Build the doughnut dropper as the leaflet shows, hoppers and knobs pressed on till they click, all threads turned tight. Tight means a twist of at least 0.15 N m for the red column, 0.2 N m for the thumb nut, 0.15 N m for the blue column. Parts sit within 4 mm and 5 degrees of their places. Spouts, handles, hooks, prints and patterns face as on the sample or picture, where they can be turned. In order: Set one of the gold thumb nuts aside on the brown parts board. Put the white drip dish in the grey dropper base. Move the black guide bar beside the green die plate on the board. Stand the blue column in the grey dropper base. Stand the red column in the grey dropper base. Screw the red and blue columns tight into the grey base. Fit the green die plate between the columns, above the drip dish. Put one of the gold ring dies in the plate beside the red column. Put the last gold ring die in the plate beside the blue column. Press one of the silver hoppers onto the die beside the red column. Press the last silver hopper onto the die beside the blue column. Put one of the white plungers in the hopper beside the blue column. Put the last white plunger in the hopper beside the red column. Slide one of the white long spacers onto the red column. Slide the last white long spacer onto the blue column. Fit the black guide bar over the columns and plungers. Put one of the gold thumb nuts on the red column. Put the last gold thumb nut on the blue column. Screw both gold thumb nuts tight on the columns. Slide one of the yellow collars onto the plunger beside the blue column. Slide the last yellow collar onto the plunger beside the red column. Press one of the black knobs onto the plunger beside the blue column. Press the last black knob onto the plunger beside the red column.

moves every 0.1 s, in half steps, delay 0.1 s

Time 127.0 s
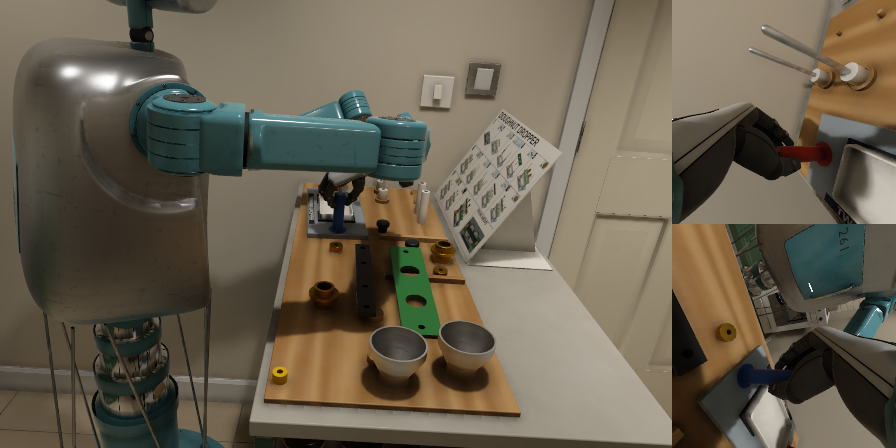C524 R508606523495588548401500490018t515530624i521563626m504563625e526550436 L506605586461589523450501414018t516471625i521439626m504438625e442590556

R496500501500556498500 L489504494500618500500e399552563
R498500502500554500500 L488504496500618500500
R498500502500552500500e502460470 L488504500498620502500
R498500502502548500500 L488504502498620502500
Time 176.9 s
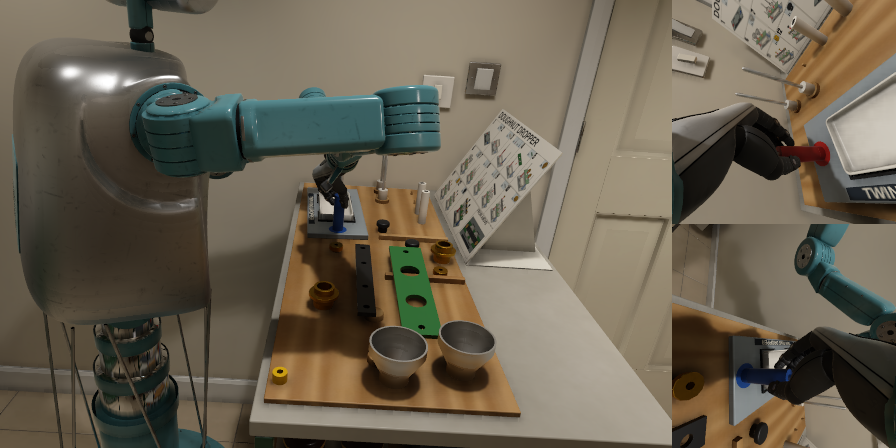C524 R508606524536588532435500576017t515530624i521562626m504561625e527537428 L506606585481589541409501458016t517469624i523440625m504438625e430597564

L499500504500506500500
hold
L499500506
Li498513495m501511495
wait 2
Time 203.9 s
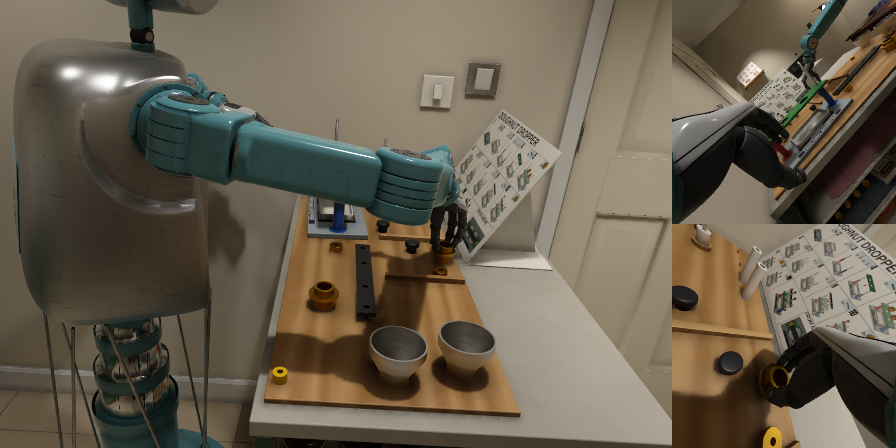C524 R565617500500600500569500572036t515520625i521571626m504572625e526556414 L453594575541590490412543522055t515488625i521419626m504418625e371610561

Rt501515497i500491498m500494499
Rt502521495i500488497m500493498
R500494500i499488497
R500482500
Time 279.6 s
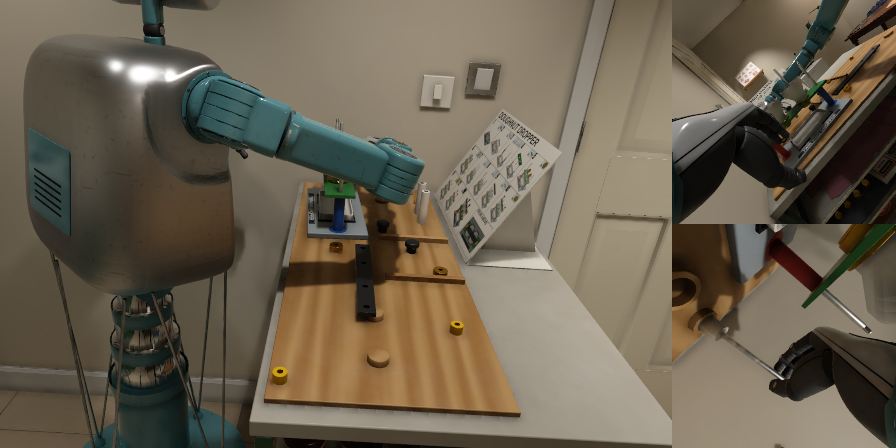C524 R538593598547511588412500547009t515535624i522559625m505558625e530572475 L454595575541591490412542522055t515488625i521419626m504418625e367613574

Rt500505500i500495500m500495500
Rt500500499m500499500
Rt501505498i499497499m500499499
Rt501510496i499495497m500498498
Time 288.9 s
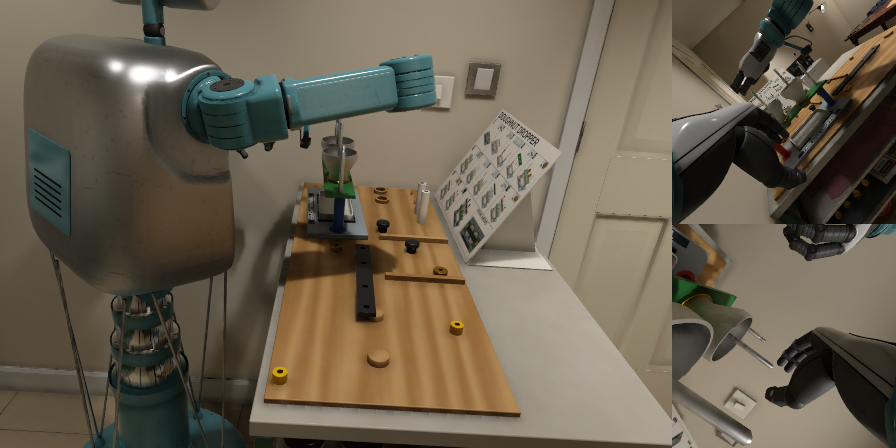C524 R507559566585516550449500586037t515521624i521573625m504573625e533530478 L454594575541591490412542522055t515488625i521419626m504418625e367613574

R532494500495514534500
R538500501495516534500
R542504500495516534500
R544510500495516534500
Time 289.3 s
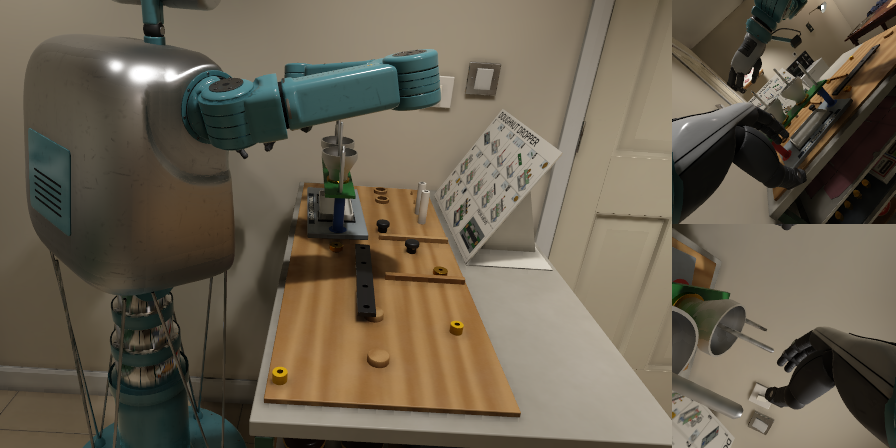C524 R513560566584536541458493591037t515521624i521573625m504573625e534530475 L454595575541591490412542522055t515488625i521419626m504418625e367613574

R548512501495516534500
R550512501495514534500
R548512501495514534500e503496476
R549512499495514534500
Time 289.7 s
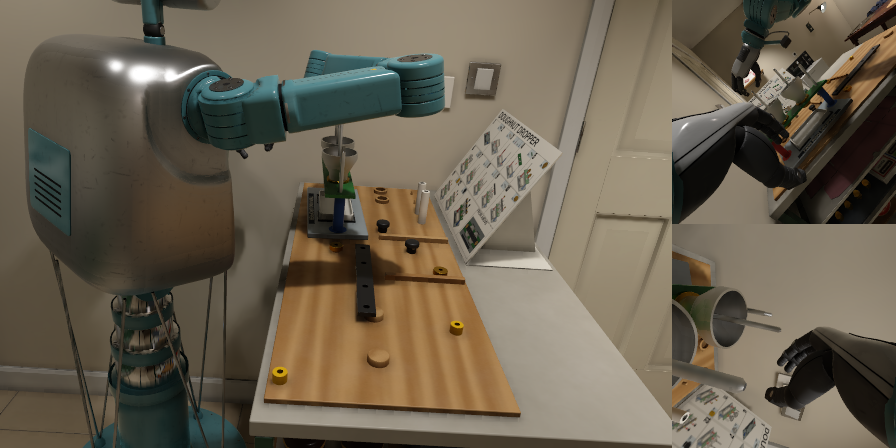C524 R525563566574560529473487595037t515521624i521573625m504573625e535531468 L454595575541591490412542522055t515488625i521419626m504418625e367613574

R548512501493514533500
R550514501493516535500
R550514501495516536500
R551514499495514534500
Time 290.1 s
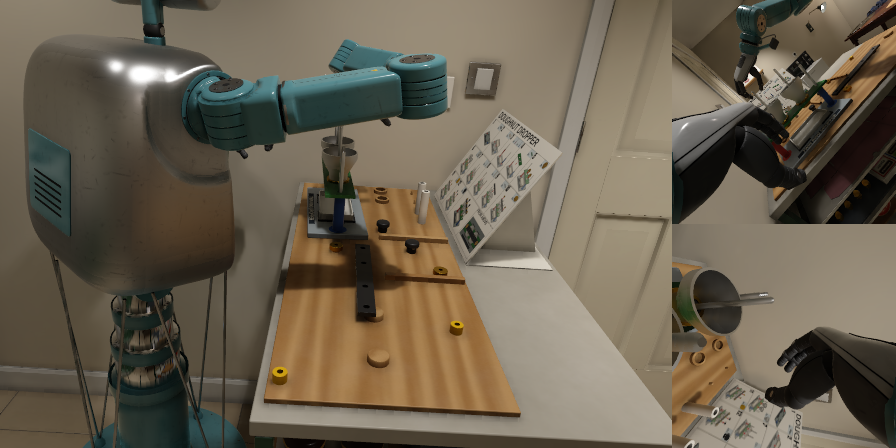C524 R535567566559579518488486598037t515521624i521573625m504573625e536531465 L454594575541591490412542522055t515488625i521419626m504418625e368613574

R551514499496514532500
R551514499495516534500
R548516501495516534500
R546518500493514533500
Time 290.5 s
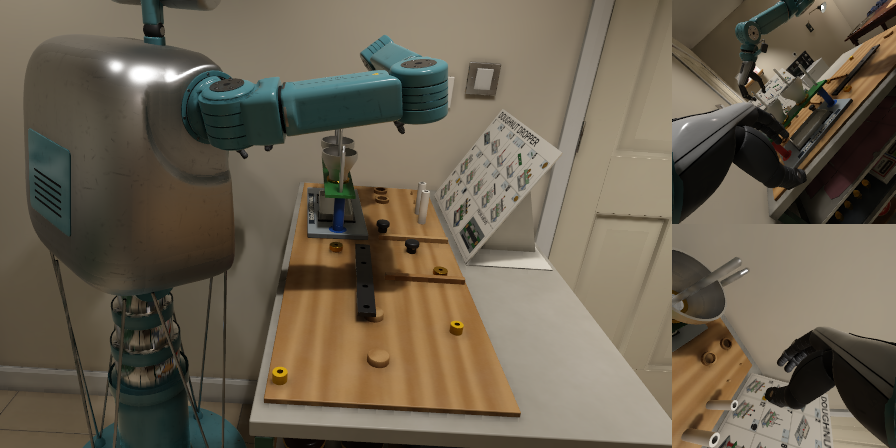C524 R544570565541590511501488599037t515521624i521573625m504573625e536533465 L454594575541591490412542522055t515488625i521419626m504418625e368613574

R544518500493514533500
R542520500495516534500
R538526499495516534500
R534528499496514532500
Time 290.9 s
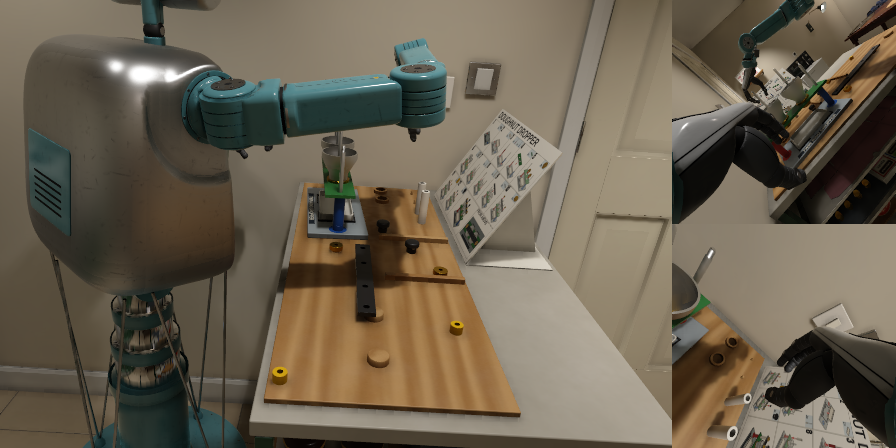C524 R552575565518598503514494599037t515521624i521573625m504573625e536535467 L454595575541591490412542522055t515488625i521419626m504418625e368613574

R533534498496512526500
R530538500498508518500
R526548500499504508500
R522560499500502502500e501520506
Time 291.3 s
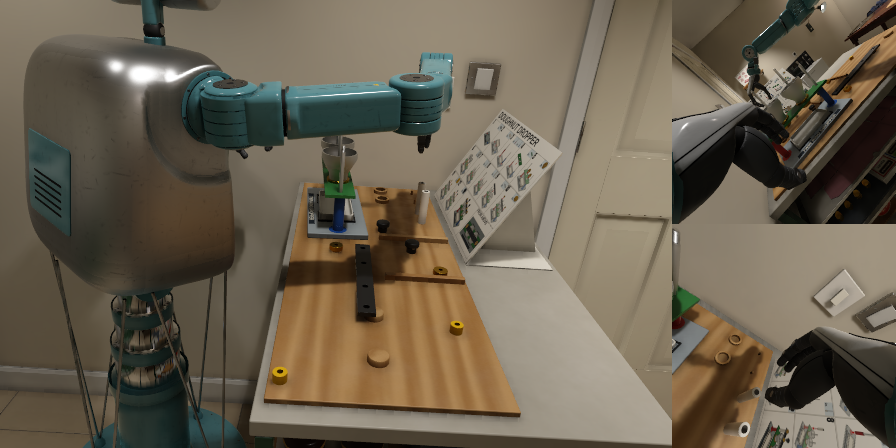C524 R558582565500600500522500598037t515521624i521573625m504573625e536539471 L454594575541591490412542522055t515488625i521419626m504418625e368613574

R514566498
R508564499
R502552500
R500536500
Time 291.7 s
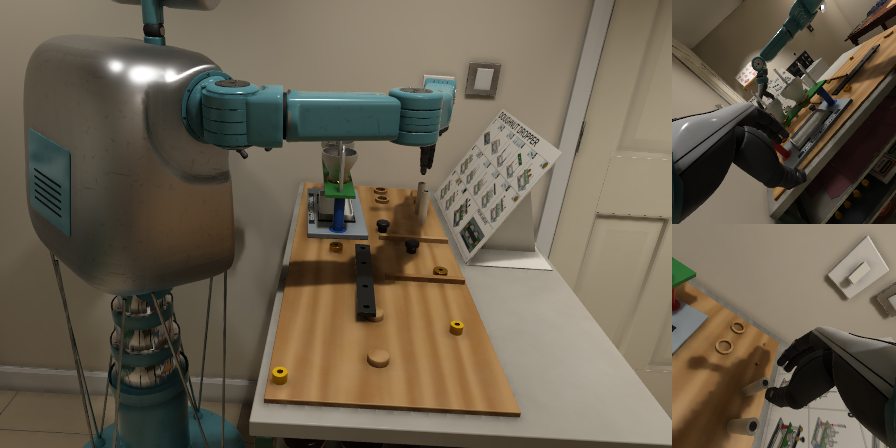C524 R561596564500600500523500597037t515521624i521573625m504573625e536545472 L454595575541591490412542522055t515488625i521419626m504418625e368613574

R500518500
hold
hold
R500500500
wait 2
R498508500
R498518502500500502500
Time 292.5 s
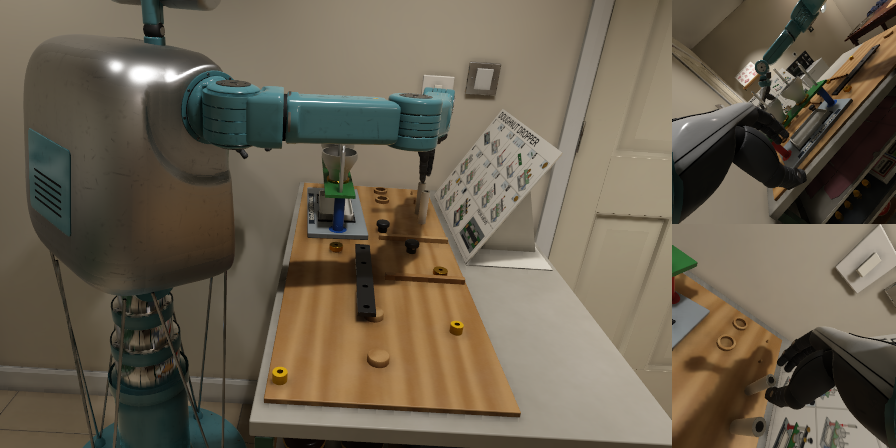C524 R561599565500600500523500597037t515521624i521573625m504573625e536547472 L454595575541591490412542522055t515488625i521419626m504418625e368613574

R500530502
R500536502
R498534500
R500524498
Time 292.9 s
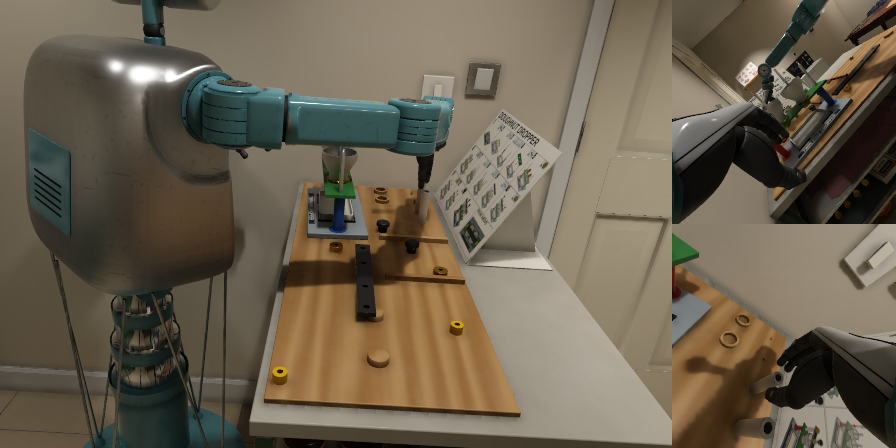C524 R561605565499600500523500597037t515521624i521573625m504573625e536550473 L454595575541591490412542522055t515488625i521419626m504418625e368613574

R500512500
hold
hold
hold
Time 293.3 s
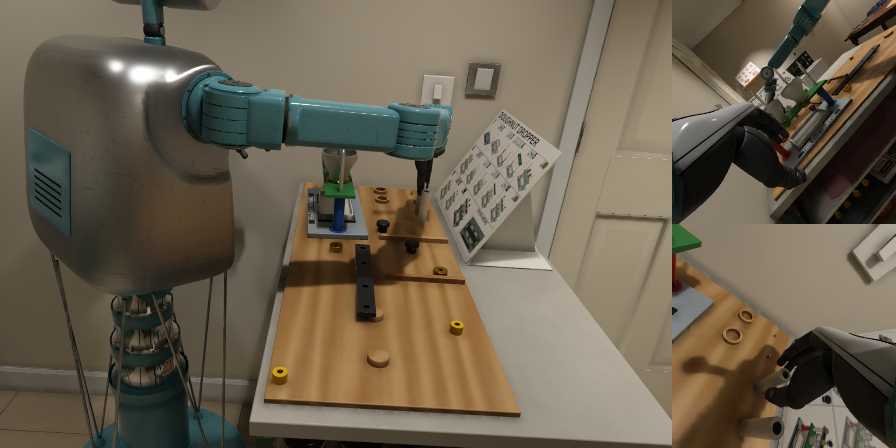C524 R561608565500600500523500597037t515521624i521573625m504573625e536551473 L454594575541591490412542522055t515488625i521419626m504418625e368613574

Rt500506500i500495500m500495500
hold
Rt500506500i500495500m500495500
Rt500505500i500495500m500495500
Rt500504500i500495500m500495500
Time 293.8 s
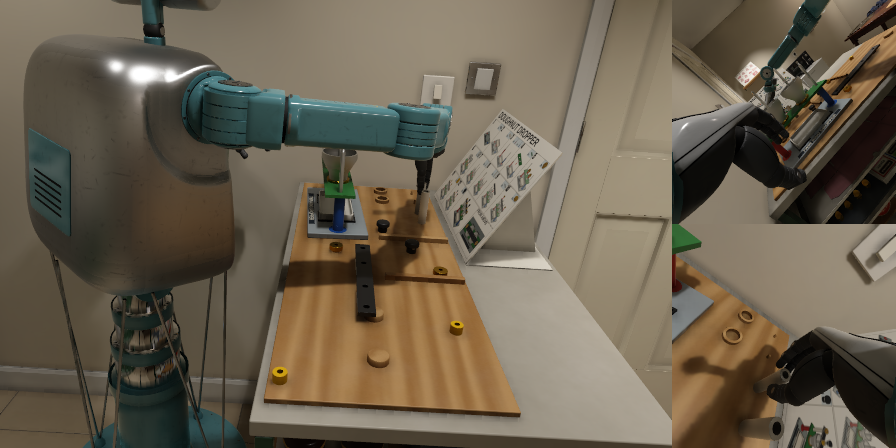C524 R561608565500600500523500597025t515527624i521567625m504567625e536551473 L454595575541591490412542522055t515488625i521419626m504418625e368613574

Rt500504500i500495500m500495500
Rt500504500i500495500m500495500
Rt500504500i500495500m500495500
Rt500504500i500495500m500495500
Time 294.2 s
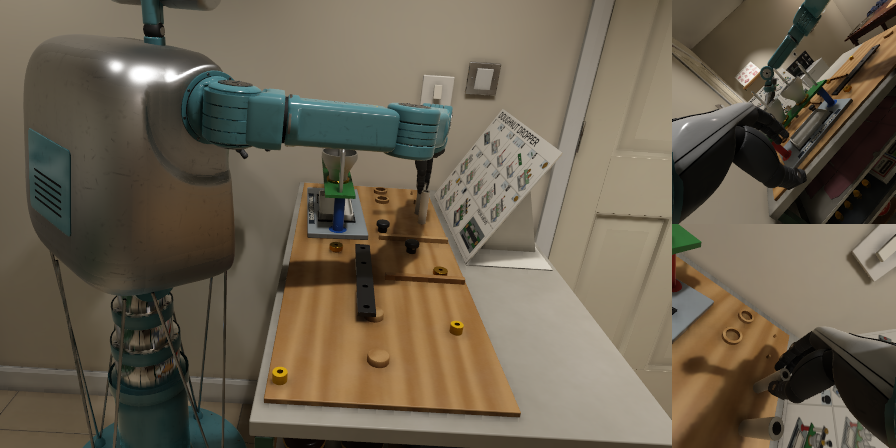C524 R561608565500600500523500597016t515531624i521562626m504562625e536551473 L454595575541591490412542522055t515488625i521419626m504418625e368613574

Rt500499500i500494500m500499500
Rt500505499i500497499m500499499
Rt501513496i500494497m500497498
Rt502517495i499493497m500496498
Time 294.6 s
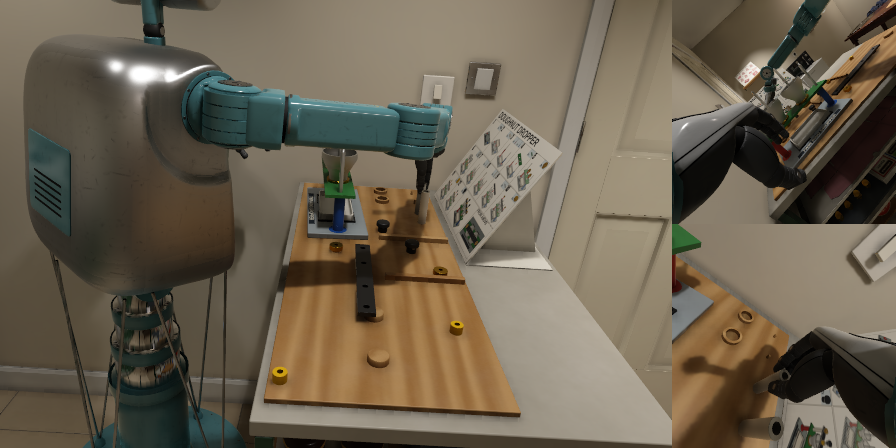C524 R561608565500600500523500597013t515532625i521558625m504560625e536551473 L454595575541591490412542522055t515488625i521419626m504418625e368613574

Rt501513496i499494497
R500494500t501513496i499492497m500495498
R500482500
R494462501500502500500
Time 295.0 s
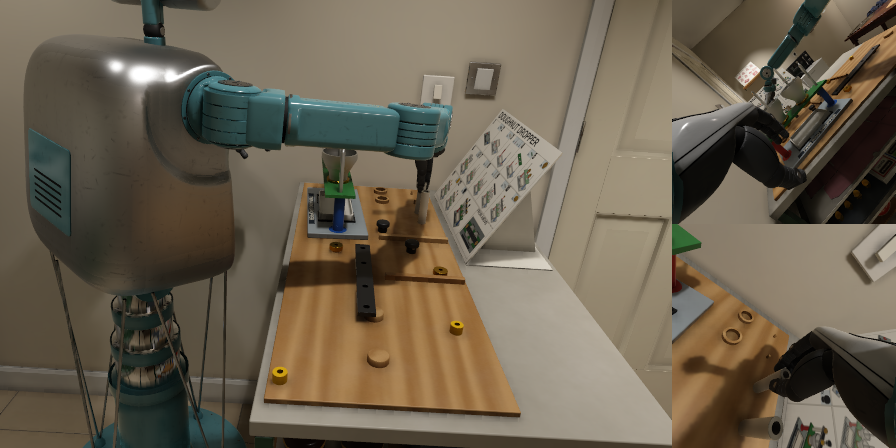C524 R561607565500600500523500597011t515533624i521559625m504560625e536551473 L454595575541591490412542522055t515488625i521419626m504418625e368613574

R483440506e502464500
R466428514500504500500
R446426523500508500500
R431430529500510500500
